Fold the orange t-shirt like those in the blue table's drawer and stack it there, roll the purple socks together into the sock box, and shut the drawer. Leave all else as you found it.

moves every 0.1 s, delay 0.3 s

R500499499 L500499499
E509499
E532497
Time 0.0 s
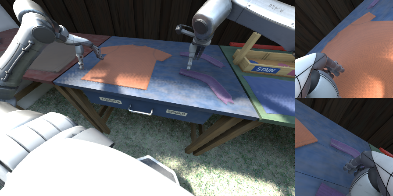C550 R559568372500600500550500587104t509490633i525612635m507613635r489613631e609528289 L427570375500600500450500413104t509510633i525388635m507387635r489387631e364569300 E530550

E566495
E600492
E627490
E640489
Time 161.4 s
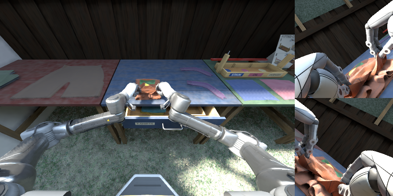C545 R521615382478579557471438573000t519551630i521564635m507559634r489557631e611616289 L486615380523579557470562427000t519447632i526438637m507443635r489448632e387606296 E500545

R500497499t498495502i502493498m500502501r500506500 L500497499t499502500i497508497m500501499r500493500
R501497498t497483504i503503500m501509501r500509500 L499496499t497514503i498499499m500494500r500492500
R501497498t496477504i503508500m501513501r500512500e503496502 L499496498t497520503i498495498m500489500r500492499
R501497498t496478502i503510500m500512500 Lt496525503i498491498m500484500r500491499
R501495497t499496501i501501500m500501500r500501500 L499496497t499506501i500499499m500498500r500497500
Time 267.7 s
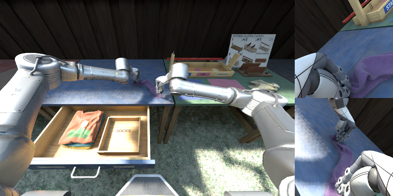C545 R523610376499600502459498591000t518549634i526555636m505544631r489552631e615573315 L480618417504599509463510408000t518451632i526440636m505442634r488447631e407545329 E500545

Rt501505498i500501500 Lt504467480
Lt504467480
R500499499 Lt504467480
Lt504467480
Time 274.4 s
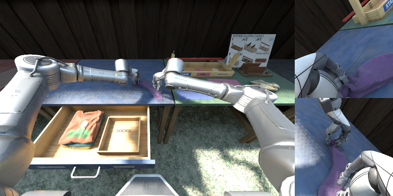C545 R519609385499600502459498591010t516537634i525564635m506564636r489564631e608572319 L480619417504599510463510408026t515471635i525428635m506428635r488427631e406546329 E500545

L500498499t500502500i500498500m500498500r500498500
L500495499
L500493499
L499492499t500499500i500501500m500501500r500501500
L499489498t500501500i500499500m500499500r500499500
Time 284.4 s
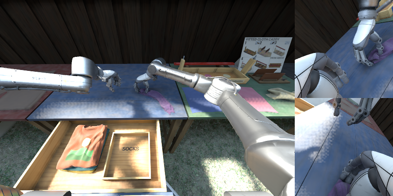C545 R492621390501600495403502523045t514520634i525581635m506581636r489582631e582571331 L452598373504599510464511407035t514475635i525424636m506424635r488423632e368529297 E500545

R503500498t501518496i499491498m500495498
R503500498t501513497i499492499m500496499r500498500
R503499498t500509498i500494499m500496499r500497500
R503499499t499505499i500496500m500496500r500496500
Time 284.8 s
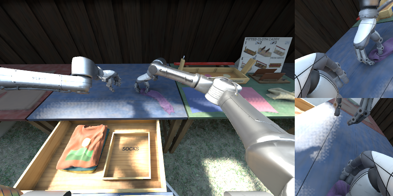C545 R493621389501600495403502523033t515529633i525577635m506578635r489576631e583571330 L452598373504599510463511407035t514475635i525424636m506424635r488423632e368529297 E500545

R503499499t499504499i500496499m500496500r500496500
R503499498t499504499m500496500r500497500
R503499498t499504500i500497500m500496500r500497500
R503499498t499504500i500497500
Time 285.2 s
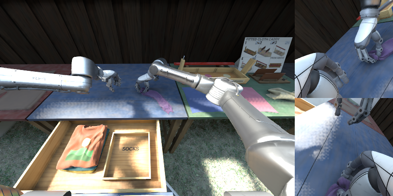C545 R494621389501600495403502523014t517541630i524569634m506574634r489573631e584571330 L452598373504599510463511408035t514475635i525424636m506424635r488423632e368529297 E500545

R503499499t499504500i500497500m500497500r500497500
R503499499t499505498i500496499m500497499r500497500
R503499499t499505498i500495499m500496499r500496500
R503499498t499505498
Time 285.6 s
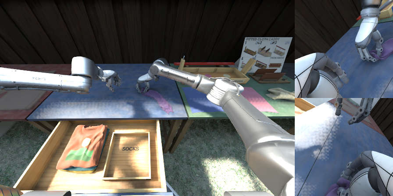C545 R494621389501600495403502523006t518545631i524566634m506569634r489569631e585571330 L452598373504599510463511408035t514475635i525424636m506424635r488423632e368529297 E500545

R503499498t499505499m500497500
R503499498t499505499i499495499
R503499499t499506498m500497500r500499500
Rt500507498i499494499m500496499r500498500
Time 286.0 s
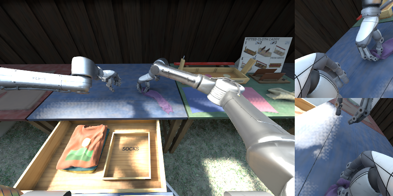C545 R495621388501600495403502523004t518546631i524564634m506566634r489565631e586571330 L452598373504599510464511407035t514475635i525424636m506424635r488423632e368529297 E500545

Rt500507497
Rt500507498i500493498m500496499r500498500
Rt500508497
Rt500508497
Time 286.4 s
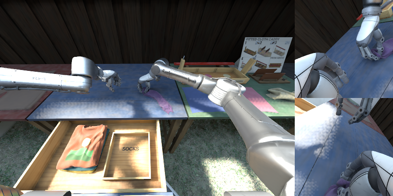C545 R496621388501600495403502523003t518546631i524564634m506566635r489564631e586571329 L452598373504599510463511408035t514475635i525424636m506424635r488423632e368529297 E500545

Rt500508497m500496499r500499500
Rt500508497
Rt500509497
R502499498t500509497i499493498m500496498r500499500
Rt500509497
Rt500509497m500495498
Rt500509497r500499500
Rt500509496i499492497
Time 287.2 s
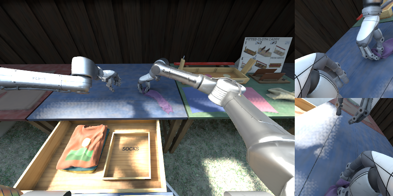C545 R496620388501600495403502523002t518546632i525563635m506565635r489561631e587571329 L452598373504599510463511407035t514475635i525424636m506424635r488423632e368529297 E500545

Rt500510496
R501498499501500503500t500510496
R502494499502500507500t500510496
R504491498502501511500t500510497
R506489498503502513500t500510497
R507489498504503514500t500510497
R508489497504503515500t500510496m500495498r500499500
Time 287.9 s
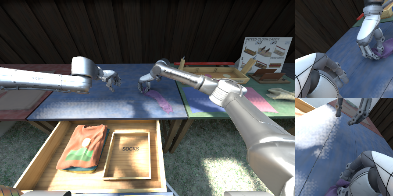C545 R496620388496600496403497523002t518546632i525563635m506564635r489560631e589572328 L452598373504599510464511407035t514475635i525424636m506424635r488423632e368529297 E500545

R509490496503503515500t500510496
R511492496503504515500t500510496
R511494496504504514500t500510496
R512495496504503514500t500510496e518518482
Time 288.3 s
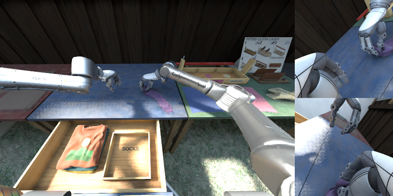C545 R498615388477597501406478526001t518546632i525563635m506564635r489560631e597578323 L452598373504599510463511408035t514475635i525424636m506424635r488423632e368529297 E500545

R512498495504502514500t500509496e516519481
R513501495504503514500t500509496e514523479
R512504494504503514500t500509496e511526479
R512507495504502513500t500509496
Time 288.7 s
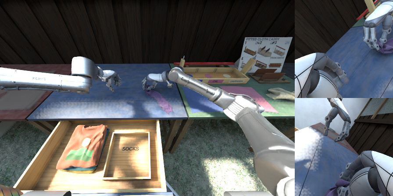C545 R501612387459591508414458528001t518546632i525563635m507564635r489559631e606586316 L452598373504599510463511408035t514475635i525424636m506424635r488423632e368529297 E500545

R510509496503501511500t500509496
R508510496503500509500t500509497
R505508497502500506500t500509497
R503503498501500503500t500509497
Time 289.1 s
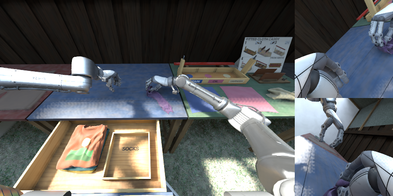C545 R505613386442580515425441528001t518546632i525563635m507564635r489559631e612595307 L452598373504599510463511407035t514475635i525424636m506424635r488423632e368529297 E500545

R501499499t500509496
Rt500509496
Rt500509496
Rt500509497
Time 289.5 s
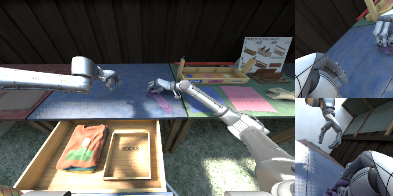C545 R507616385435574518431433527001t518547632i525563635m507564635r489559631e612602302 L452598373504599510463511407035t514475635i525424636m506424635r488423632e368529297 E500545

Rt500509497
R501498499499500497500t499504499i499495499m500497499r500502500
R502497498498499495500t498494501i499501500m500501500r500506500
R502496498498499493500t498488502i500504500m500504500r500509500
R502496498498500493500t498490502i500502500m500501500r500504500
R503495498498501494500t498490502i500505501m500504501r500505500
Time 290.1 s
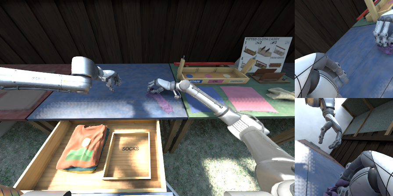C545 R508616385436575517430434527001t518546632i525563635m507564635r489559631e612601303 L452598373504599510463511407035t514475635i525424636m506424635r488423632e368529297 E500545

R504495497498502496500t499492501i500506501m500506501r500506500
R505495497499502496500t499493500i500506500m500506500r500507500e506488503
R505495496499502495500t500501500i500499500m500499500r499500500
R507494495497504492500t500499500i500501500m500501500r500501500
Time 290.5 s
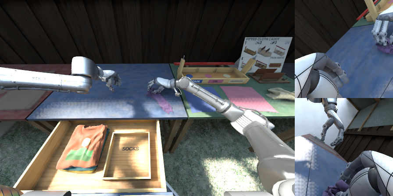C545 R509615384444581515424442529015t516535634i525566635m507566635r489567631e614595305 L452598373504599510463511407035t514475635i525424636m506424635r488423632e368529297 E500545

R509495493495505489500i500501500m500501500
R509495494495505488500t499494500i500506500m500506500r500506500
R508497494495504488500i500506500m500505500
R506498495495503487500
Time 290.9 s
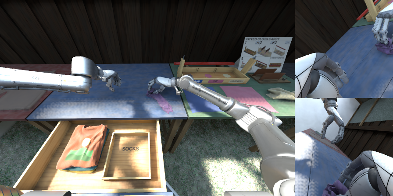C545 R511614383451586514421449534022t515531635i525569636m507570636r488571631e617589306 L452598373504599510463510407035t514475635i525424636m506424635r488423632e368529297 E500545

R505499496495503487500t500501500i500499500m500499500r500499500
R504500496494502488500t500499500i500501500m500501500r500501500
R503500496494502488500
R503500497494502487500r500502500
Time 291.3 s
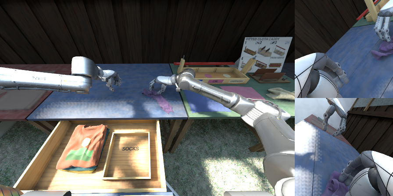C545 R515613381467594510416466542034t514526635i525576636m507576636r489576631e619582308 L452598373504599510463511407035t514475635i525424636m506424635r488423632e368529297 E500545

R502500497494501487500i500499500r500500499
R501501498494501488500t500498500i500501500m500501500r500501500
R500501499494501489500
R499501499494500489500
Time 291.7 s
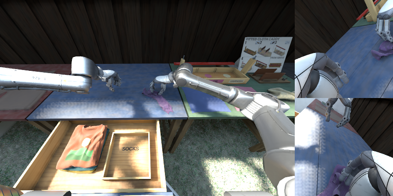C545 R517614379485599502413485547036t514525635i525577636m507577636r488577632e616576313 L452598373504599510464511407035t514475635i525424636m506424635r488423632e368529297 E500545

R500500499494500489500
R499495499i500501500m500501500r500501500
R499489499499500497500
R498486500500500499500t500499500i500501500m500501500r500502500
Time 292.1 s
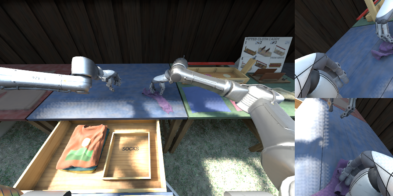C545 R518615379501600493413504548038t514523635i525578636m507578636r488578631e611570319 L452598373504599510464511407035t514475635i525424636m506424635r488423632e368529297 E500545

R497487501499500499500r500501500
R495488502499500498500
R495488502499500498500
R497492501
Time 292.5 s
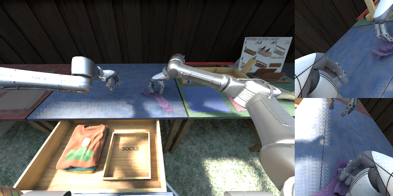C545 R518611379508599490413512548039t514523635i525579636m507578636r488579631e608566321 L452597373504599510463511408035t514475635i525424636m506424635r488423632e368529297 E500545

hold
hold
hold
R496500499500498500500t500498500i500502500m500502500r500502500
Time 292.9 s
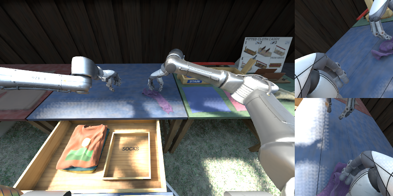C545 R516608380510599488413514548040t514523635i525579636m507579636r488580631e605563324 L452598373504599510464511407035t514475635i525424636m506424635r488423632e368529297 E500545

R490500500500496500500t499494500i500506500m500506500r500505500
R487499500501495500500t499491500i500509500m500509500r500509500
R487499500501495501500t499491500i500509500m500509500r500509500
R488499500501495501500
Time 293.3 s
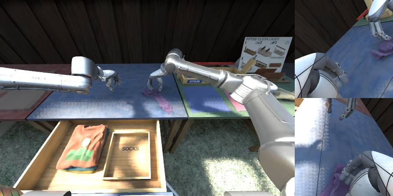C545 R515607380510599488413514546042t514522635i525580636m507580636r488581632e604563324 L452597373504599510463511407035t514475635i525424636m506424635r488423632e368529297 E500545

R488499501500495501500
R487499501500495501500
R488500500500496500500
R491500501500496499500t499496500i500504500m500504500r500504500
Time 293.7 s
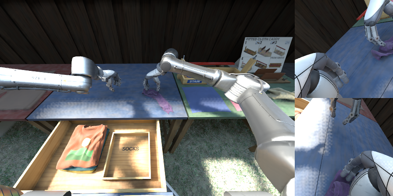C545 R510607381510599490409513540061t512512635i525589636m507589636r488590632e600564326 L452598373504599510463511407035t514475635i525424636m506424635r488423632e368529297 E500545

R494501501500496499500t499493500i500507500m500508500r500507500
R496501501500496499500t498490500i500510500m500510500r500510500
R496501501500496498500t499490499i500509499m500510499r500509500
R496501502500497498500
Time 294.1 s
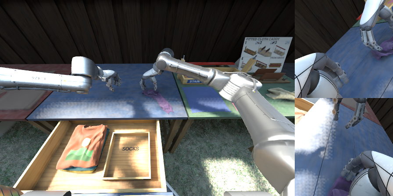C545 R505608381511599490407514534065t512510635i525592636m507591636r488592632e595564328 L452598373504599510464511407035t514475635i525424636m506424635r488423632e368529297 E500545

R496501502500497498500i500503500
R496501501500496499500t500499500
R497501501499496499500r500501500
R499503500499498499500t499496500i500504500m500504500r500505500
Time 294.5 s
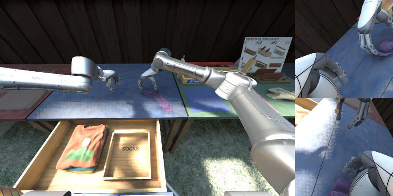C545 R503609382514598490406517529086t510500634i525602635m507603635r488602632e591563330 L452598373504599510464511407035t514475635i525424636m506424635r488423632e368529297 E500545

R500506500500499498500t499495500i500506500m500506500r500506500
R501507499t499495500e496501501
R501507499500499499500e496500501
R501507499
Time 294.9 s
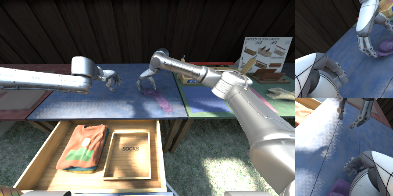C545 R502610383516598490405519525089t510498634i525604635m507604635r488604632e587563331 L452598373504599510464511407035t514475635i525424636m506424635r488423632e368529297 E500545

R501507500500499499500t500499500i500501500r500502500
R501507500
R501506499500500498500
R502506498
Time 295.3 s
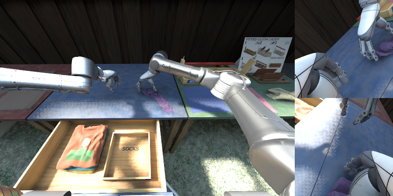C545 R502613383518598490405520524100t509493634i525609635m507609635r488609632e586563331 L452598373504599510464511408035t514475635i525424636m506424635r488423632e368529297 E500545

R503505498500500498500
R507504497500500500500
R512502496500500502500
R516502496501500505500
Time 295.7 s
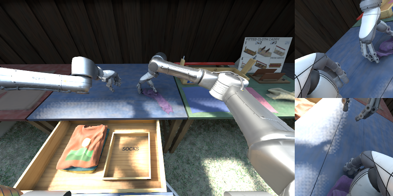C545 R502617383521597490405523523101t509492634i525610635m507609635r488610632e586564331 L452598373504599510464511407035t514475635i525424636m506424635r488423632e368529297 E500545

R516502496502500507500t500501500i500499500r500499500
R512502496502500507500
R506502497501500506500
R504503498501501506500
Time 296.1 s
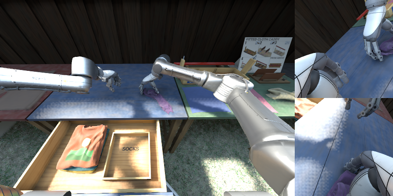C545 R507618382517598491405519523101t509492634i525610635m507609635r488610632e590566329 L452598373504599510463511408035t514475635i525424636m506424635r488423632e368529297 E500545

R503502499501501506500
hold
hold
hold
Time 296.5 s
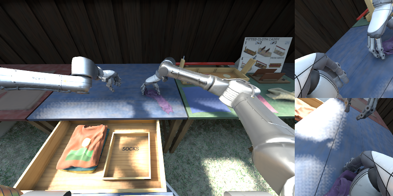C545 R509620382508599493404509525099t509493634i525609635m507609635r488610632e597570326 L452598373504599510464511407035t514475635i525424636m506424635r488423632e368529297 E500545

Rt500501500i500498500m500497500r500499500
R499499499t501505500i500495500m500494500r500496500
R498499499t501508500i500492500m500491500r500492500
R498499499t502510500m500494500r500490500
R499499499500501499500t501504500i500495500m500494501r500496500
R499499499t501504500i500496500r500496500
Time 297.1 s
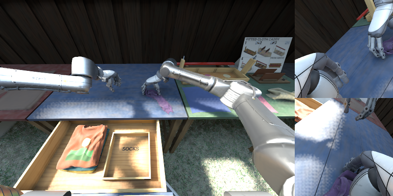C545 R509620382506600493403508525095t509495634i525606636m507606635r488608632e598571325 L452598373504599510464511407035t514475635i525424636m506424635r488423632e368529297 E500545

R499499499t500504500r500494500
R499499499t500511500i499494500m500497499r500493500
R498499499t501517500i499491500m500494499r500494500
R498499500t500499500i500499500m500499500r501500500
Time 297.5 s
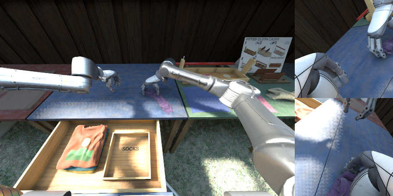C545 R508620382507599493404509525079t511503634i525599635m507598636r488600632e597571326 L452598373504599510463511407035t514475635i525424636m506424635r488423632e368529297 E500545

R498499500500501499500t500498500i500499500m500497501r500498500
Rt500498500i501497500m500495501r500495500
R498499499500500499500m500492500r500495500
R498499499500500499500t501504500i500495500m500495500r500495500
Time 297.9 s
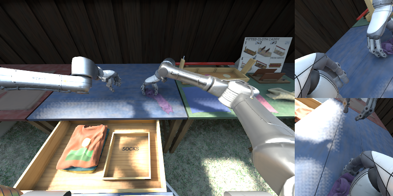C545 R507620382507599493404509525061t513516634i524591636m507594635r488593632e596571326 L452598373504599510463511407035t514475635i525424636m506424635r488423632e368529297 E500545

R498499499500501498500t501504500i500495500m500495500r500495500
R499499499
R499499500500500499500t500501500i500499500m500499500r500496500
R499499500500500499500t500507499i500496499m500497499r500494500
